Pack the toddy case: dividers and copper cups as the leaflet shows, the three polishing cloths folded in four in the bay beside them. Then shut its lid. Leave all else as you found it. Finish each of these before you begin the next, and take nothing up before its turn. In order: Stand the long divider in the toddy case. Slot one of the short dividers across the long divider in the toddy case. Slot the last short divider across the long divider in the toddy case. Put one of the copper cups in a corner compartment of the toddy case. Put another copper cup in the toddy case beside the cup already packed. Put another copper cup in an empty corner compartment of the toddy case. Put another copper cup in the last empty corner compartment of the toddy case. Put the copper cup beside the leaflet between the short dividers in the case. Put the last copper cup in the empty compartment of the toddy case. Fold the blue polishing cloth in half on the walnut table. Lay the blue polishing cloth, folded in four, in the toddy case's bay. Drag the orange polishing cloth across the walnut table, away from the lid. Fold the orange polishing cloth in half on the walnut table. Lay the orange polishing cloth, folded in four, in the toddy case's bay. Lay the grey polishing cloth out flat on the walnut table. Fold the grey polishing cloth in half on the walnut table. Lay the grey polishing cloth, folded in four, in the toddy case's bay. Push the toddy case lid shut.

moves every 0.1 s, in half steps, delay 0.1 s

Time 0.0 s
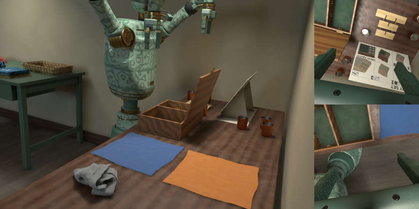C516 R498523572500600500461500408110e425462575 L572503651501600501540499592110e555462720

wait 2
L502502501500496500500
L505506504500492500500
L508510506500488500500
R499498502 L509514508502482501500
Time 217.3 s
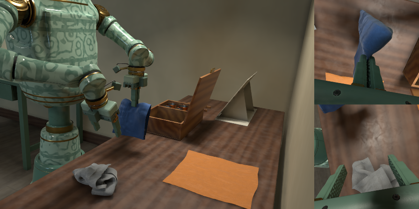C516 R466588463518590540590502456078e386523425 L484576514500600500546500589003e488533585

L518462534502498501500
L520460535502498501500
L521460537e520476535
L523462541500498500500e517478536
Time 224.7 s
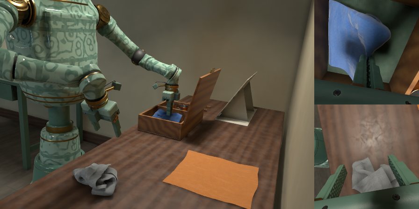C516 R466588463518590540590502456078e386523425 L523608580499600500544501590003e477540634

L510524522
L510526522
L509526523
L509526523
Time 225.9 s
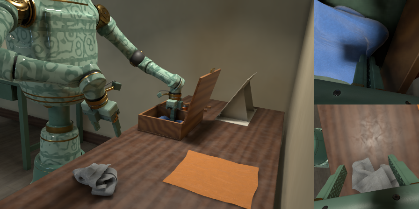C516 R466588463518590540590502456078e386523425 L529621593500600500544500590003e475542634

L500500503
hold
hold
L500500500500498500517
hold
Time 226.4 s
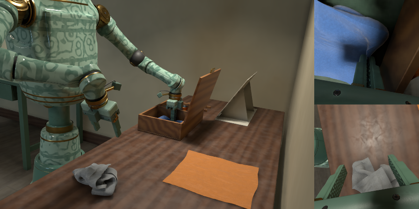C516 R466588463518590540590502456078e386523425 L529621593500600500544500590015e475542634

L500500500500500500500
hold
hold
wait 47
L498484499
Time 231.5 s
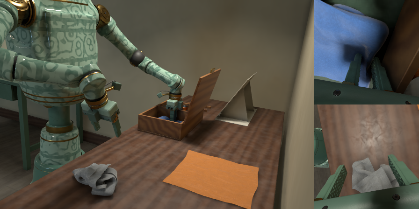C516 R466588463518590540590502456078e386523425 L529622593499600500544500590020e475542634

L498468499
L499450502
L499436502
L497424500
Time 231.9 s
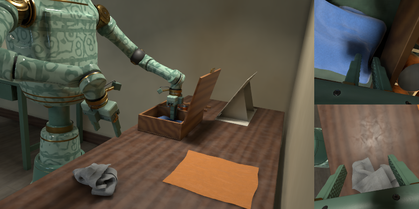C516 R466588463518590540590502456078e386523425 L529614593500600500544500590020e475540637

L493420496499500502505
L478422492
L465428486500500500506
L450434481
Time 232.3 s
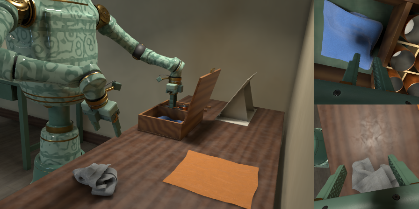C516 R466588463518590540590502456078e386523425 L525596592500600500544500590031e477532645

L443438478502500501506
L439440477e500480518
L440440475500500503507
L440440475
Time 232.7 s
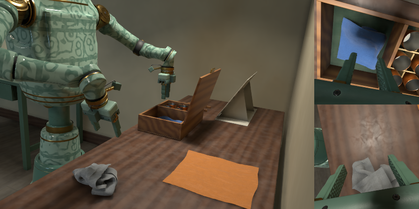C516 R466588463518590540590502456078e386523425 L514584587500600500544500590044e477527649

L441440476499500502504
L447448479
L456456484
L468468488502500501500
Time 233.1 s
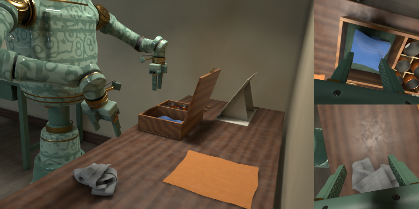C516 R466588463518590540590502456078e386523425 L503573583501600500544500590048e479522651

L478478492
L488488495
L494496498499500502503
hold
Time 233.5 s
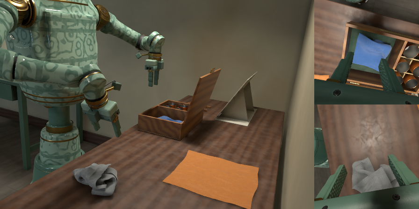C516 R466588463518590540590502456078e386523425 L500570582500600500544500590051e480521651

hold
hold
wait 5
L509508502500500500497
L520520507500500500496
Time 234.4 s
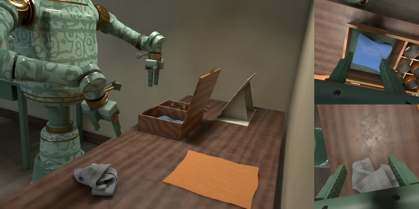C516 R466588463518590540590502456078e386523425 L501570582500600500544500590048e479521651

L535536511
L544546516501500498496
L553554518
L558560521e489534485
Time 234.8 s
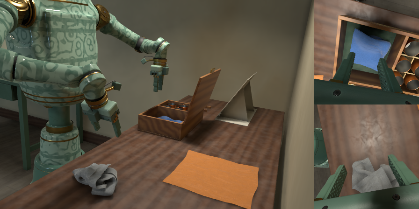C516 R466588463518590540590502456078e386523425 L509580585500600500544500590043e478525650

L560562522
R500500500 L560562522498500499494
L561562521
L558564521
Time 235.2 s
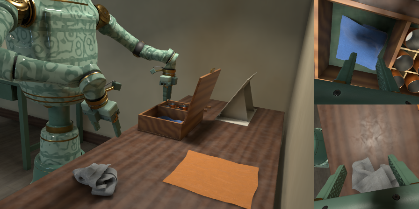C516 R466588463518590540590502456078e386523425 L522593589499600500544501590037e477532645

L550568519
L538570514
L520570507
L507562504
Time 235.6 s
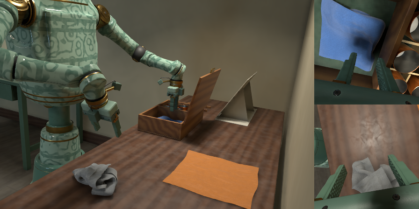C516 R466588463518590540590502456078e386523425 L530607592499600500544501590037e477538638

L500548500
L498532499501500498500
L500516500
hold
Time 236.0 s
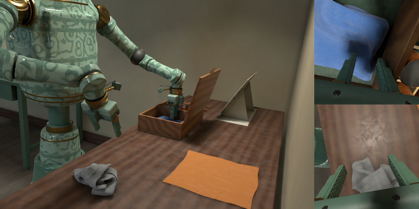C516 R466588463518590540590502456078e386523425 L530615592499600500544500590037e476541636

hold
hold
L498524499
L500544497
L498536499
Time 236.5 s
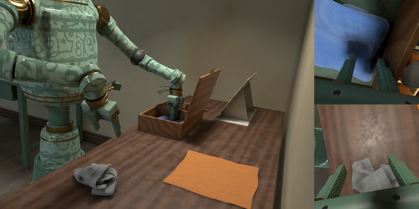C516 R466588463518590540590502456078e386523425 L530618592499600500544500590037e475543633

L498512499
hold
hold
L499500502
